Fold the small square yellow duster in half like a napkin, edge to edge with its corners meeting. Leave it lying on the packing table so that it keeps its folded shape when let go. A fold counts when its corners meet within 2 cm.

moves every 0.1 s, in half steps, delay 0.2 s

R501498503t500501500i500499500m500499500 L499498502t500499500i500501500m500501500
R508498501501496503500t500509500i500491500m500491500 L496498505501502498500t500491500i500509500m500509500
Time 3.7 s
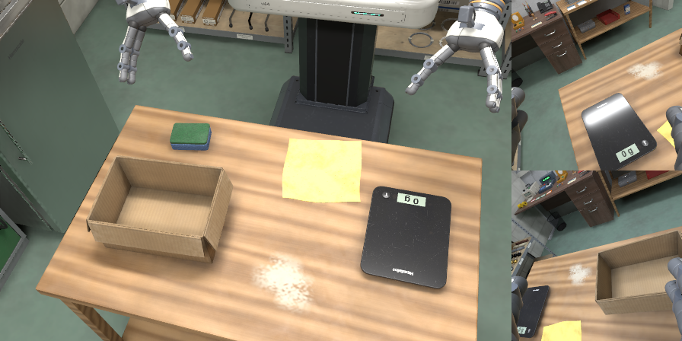C554 R439662432512550414410541511126t500425646i512574647m488574647e445641505 L572669407458550424427531561126t500575645i512426647m488426647e593647477

R519500501502492505500t500512500i500488500m500488500 L488500508503504497500t500488500i500512500m500512500
R534504500505484510500t500511500i500489500m500489500 L480504512505508493500t500489500i500511500m500511500
R545508500506478513500t500508499i500490499m500490499 L473506515508510490500t500492500i500511500m500511500
R554512500507474516500t500506500i500489500m500489500 L467510519510512487500t500493500i500511500m500511500
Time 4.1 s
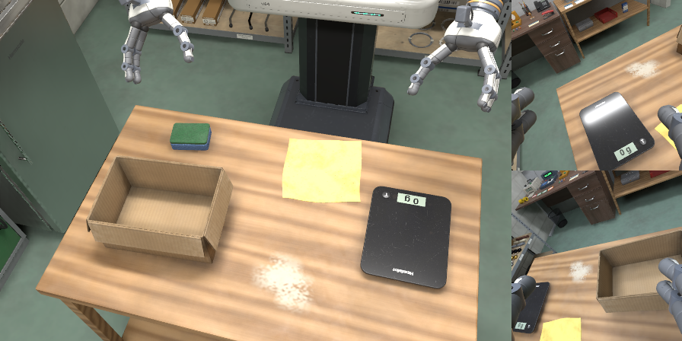C554 R443663432515552416408538507108t500436646i512562647m488562647e446641504 L570670408457552426430532564109t500564646i512438647m488438647e592646477

R560516500508470518500t500506500i500489500m500489500 L462512522510514485500t500494500i500511500m500511500
R563518499510468519500t500506500i500488500m500488500 L462516522512516485500t500494500i500511500m500511500
R563520499510468519500t500507500i500489500m500489500 L463516522512516485500t500494500i500511500m500511500
R558522499510468519500t500508500i500489500m500489500 L464518520512516485500t500493500i500511500m500511500
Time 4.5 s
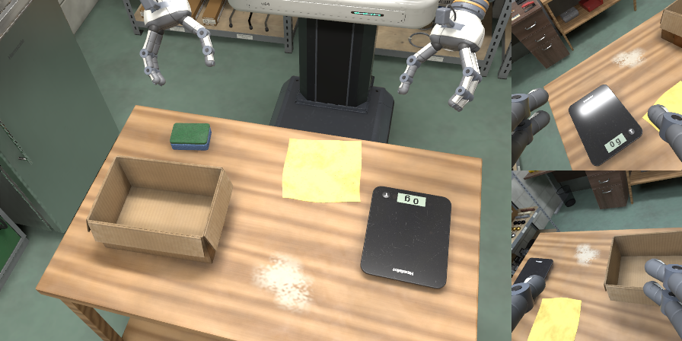C554 R455666432524558422404526490088t500444646i512549647m488549647e451640501 L562673412456561434439533572088t500556646i512450647m488450647e587644476

R556524500510468519500t500508500i500488500m500488500 L464520520512516485500t500492500i500511500m500511500
R554526500510468519500t500509500i500488500m500488500 L466524517512516485500t500491500i500512500m500512500
R552528499510468519500t500509500i500488500m500488500 L467526517512516485500t500491500i500512500m500512500
R550532498510468519500t500509500i500488500m500488500 L469526518512514485500t500491500i500512500m500512500
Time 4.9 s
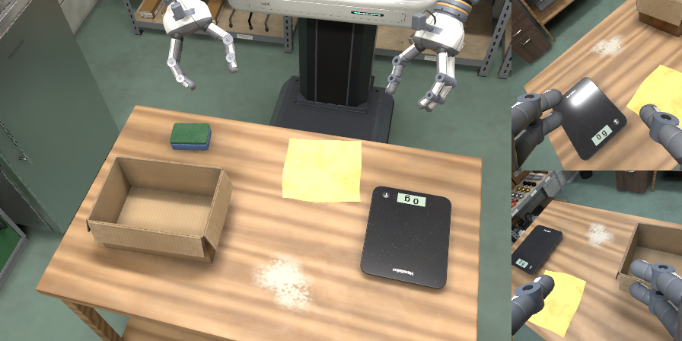C554 R466671432532567433406515471065t500453646i512535647m488535647e456640495 L555678416456571445451533581066t500547646i512464647m488464647e581643474

R548534497510468519500t500511500i500489500m500489500 L470528516512514485500t500490500i500512500m500512500
R546536498510468519500t500512500i500494500m500494500 L473532515512516485500t500489500i500506500m500506500
R545536500510468519500t500512500i500496500m500496500 L473534515512516485500t500488500i500505500m500505500
R543538500510468519500t500509500i500499500m500499500 L475534516510516485500t500487500
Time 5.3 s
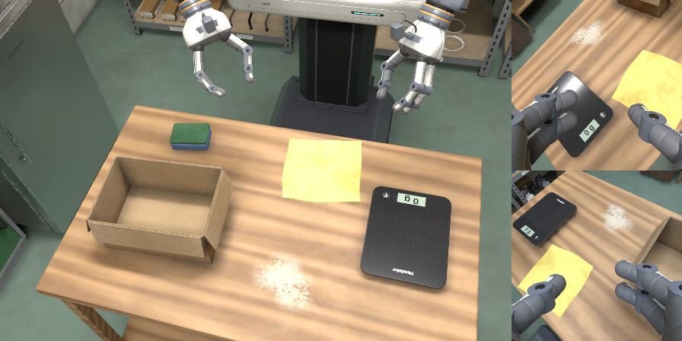C554 R476679432536575445413505451040t500466646i512523647m488523647e462642488 L549684419458579455463530588041t500535646i512477647m488477647e575644471

R540542501510468519500t500507498i500493498m500493498 L475534514510516485500t500495499i500505499m500505499
R537544499508468518500t500504500i500499500m500499500 L476538512512516485500t500488496i500511497m500511497
R535546499508468518500t500508498i500495499m500495499 L479542511512514485500t500497500i500499500m500499500
R533548498510468519500t500514495i500491497m500491497 L479542511512514485500i500497501m500497501
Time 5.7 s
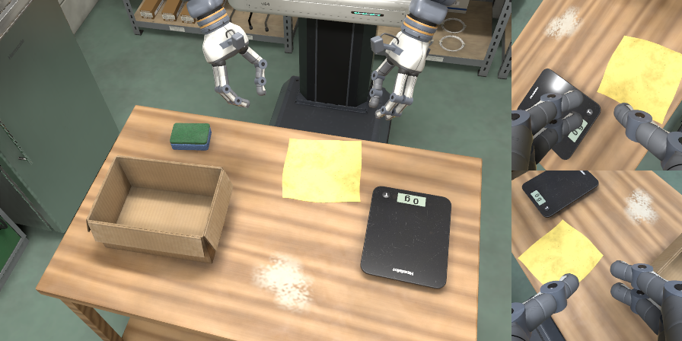C554 R484688432536583458426498433026t500476645i512519646m488519646e468645481 L544692422463586466476526593024t500523645i512482646m488482646e569647467

R533550498509468521500t500501500i500502500m500502500 L481544510512516485500
R530552499509468521500t500496502i500505501m500505501 L481546510512516485500t500501500
R530554501510468519500 L482548508510516485500i500499500m500499500
R526556499510468519500 L484550509510514485500
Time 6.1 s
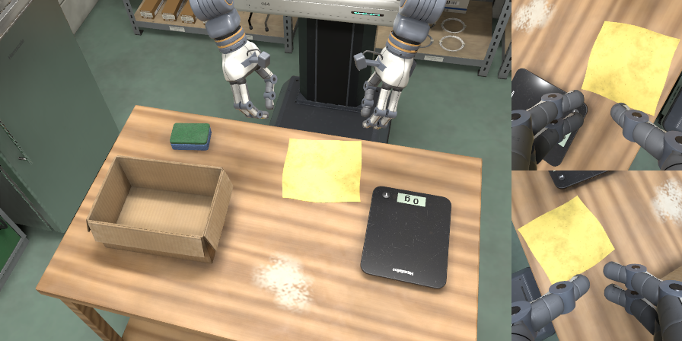C554 R491699432532590471443493418020t500481644i512518646m488518646e475650474 L540702424469592477488520597025t500522646i512480647m488480647e563651463

R524558499510468519500 L484552507512514485500
R522562500510468519500 L486554508512514485500
R519564501510468519500 L487554506512516485500
R517560500508470518500 L491552507510514487500
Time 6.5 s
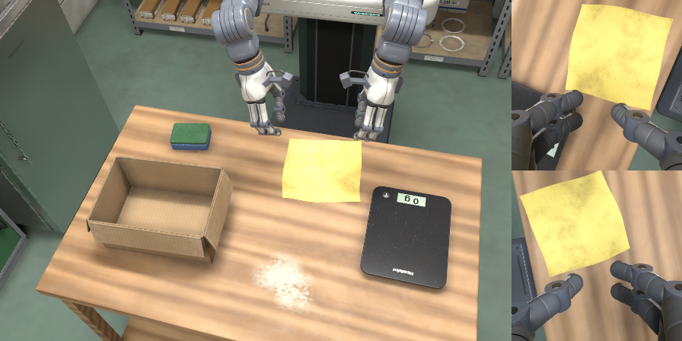C554 R495711431525595483464494407025t500478645i512521646m488521646e482657466 L537713426477596488500513599026t500522645i512479647m488479647e557658458

R515554499506474517500 L492548505509514488500
R511544500506480513500 L494542504508510490500
R508538501505484510500 L495532502507508492500
R504524501503488508500 L497520503504506495500
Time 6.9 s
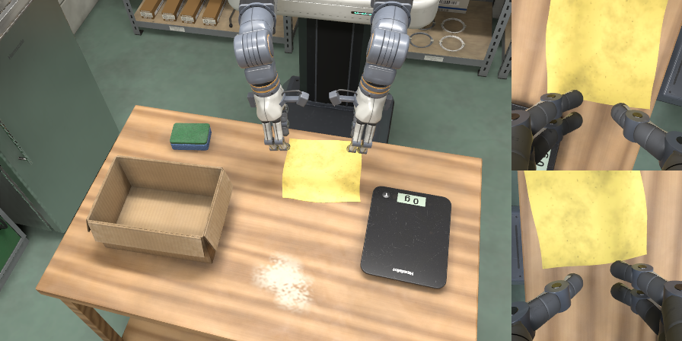C554 R498723431516598492482495402025t500478645i512521646m488521646e489665461 L536723427484599496510506599026t500522645i512479647m488479647e552665454

hold
L499500502
hold
hold
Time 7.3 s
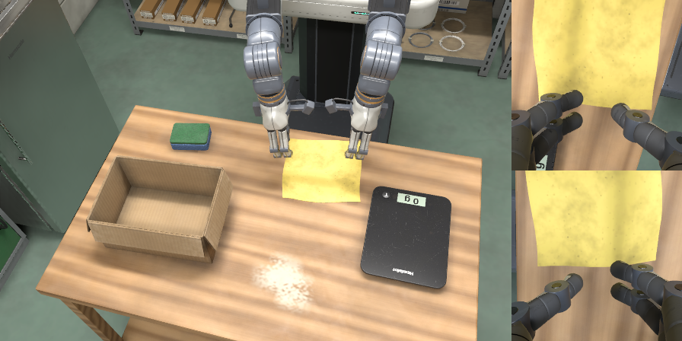C554 R498726431513599495487496401025t500478645i512521646m488521646e491668460 L535726427486599498513504599026t500522645i512479647m488479647e550667453

hold
hold
R501496503 L501494503
R501494503
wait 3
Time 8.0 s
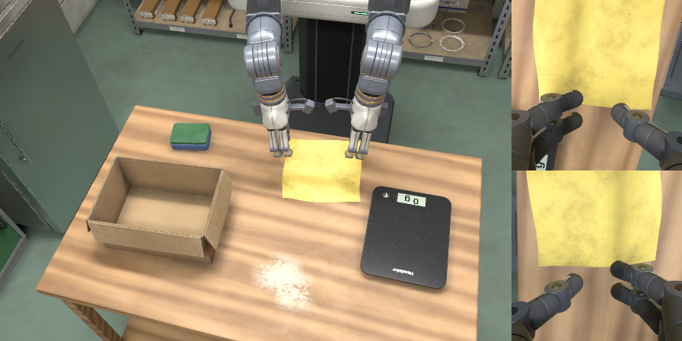C554 R499726431513599495487496401025t500478645i512521646m488521646e491667460 L535726427486599498513504599026t500522645i512479647m488479647e550667453

R503516499 L502516501
R505536498499500497500 L503538497
R510554495499502497500 L505556493499500502500
R508560495499502497500 L505560493499502504500
R508556497 L504556495
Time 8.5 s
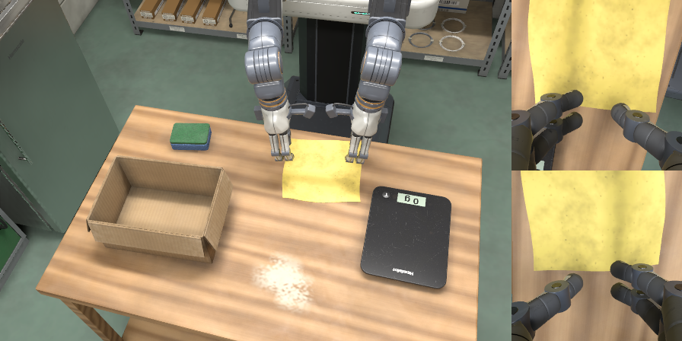C554 R499730431514599494487496401025t500478645i512521646m488521646e491670460 L536731426486599498513504599026t500522645i512479647m488479647e551670452

R504546500498500499500 L503548499
R502534501 L500534500
R499524502 L501524503
R499512502 L499512502
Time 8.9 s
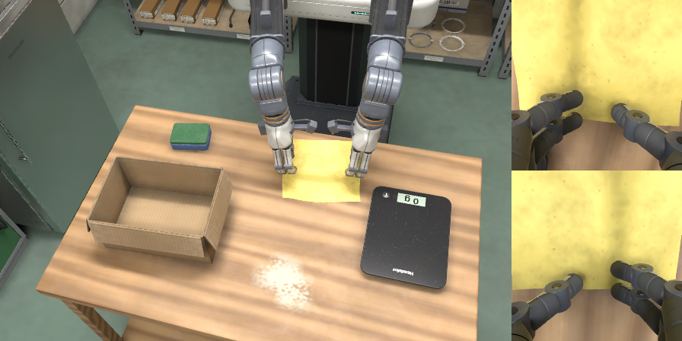C554 R501742430515599494486496401025t500478645i512521646m488521646e491681459 L536743425485599498514504599026t500522645i512479647m488479647e552681451

hold
L500502500
Rt500498501
hold
R499506502t500504500i500496500m500496500 L501502503t500496501i500505500m500505500
R500504504 L500502504
R500504506498500499500i500495500 L502502507t500496500i500505500
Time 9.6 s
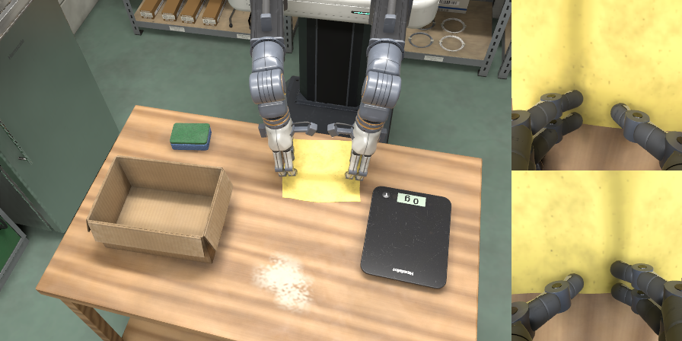C554 R501743430515599493486495401025t500479645i512521646m488521646e491682459 L536744425485599498514505599025t500522645i512479647m488479646e552682451

R501504509t500504500i500495500m500496500 L500502504497500501500t500495500i500506500m500505500
R501502509497500501500i500495500m500497501 L502502507496500500500t500495500i500506500
R501502509497500501500t500503501i500495500m500497501 L502502507t500495500i500506500m500504500
R501502509496500500500t500503501i500495500m500497501 L501502509496500500500t500495500i500506500m500504500
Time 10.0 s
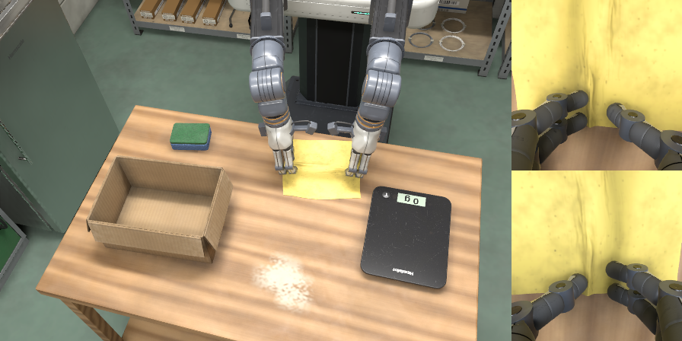C554 R501743431515599493486495401016t500483645i512516646m488517646e491682461 L536744427485599497514505599016t500518645i512485647m488484646e552682453

R501502509496500500500t500503501i500495500m500496501 L502502507496500500500t500496500i500506499m500504500
R501504509496500500500t500504500i500495500m500496500 L502502507496500500500t500496500i500506499m500504500
R501504509496500500500t500504500i500495500m500495500 L502502507496500500500t500496501i500506500m500504501
R501502509t500504500i500495500m500495500 L502502507t500496500m500504500
